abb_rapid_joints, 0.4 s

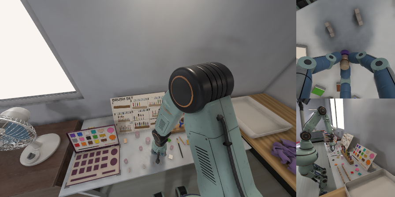R joints -13 27 136 -15 8 -10, 295 75 11, 0 0 -100, 79 61 0, 13, tips 0 -16 146, 11 7 147, -12 7 146. Torso joints 255. Base. Camera 56 193 730, 73 -15 -67, -20 -98 0
MoveAbsJ [-12.9,27.3,136.3,-14.7,8.0,-10.4], vmax, fine, tool0;
g_MoveTo 13.0;
Set_thumb [0.0,-16.1,146.2];
Set_index [11.3,6.8,146.7];
Set_middle [-12.5,6.9,146.0];
Set_torso [255.0];
Set_base [0.0,0.0,0.0];

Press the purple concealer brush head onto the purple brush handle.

MoveAbsJ [-13.0,25.2,136.6,-12.3,9.8,-12.8], vmax, fine, tool0;
g_MoveTo 0.1;
Set_thumb [0.0,-8.4,142.7];
Set_index [1.0,0.6,141.1];
Set_middle [-4.0,2.3,141.4];
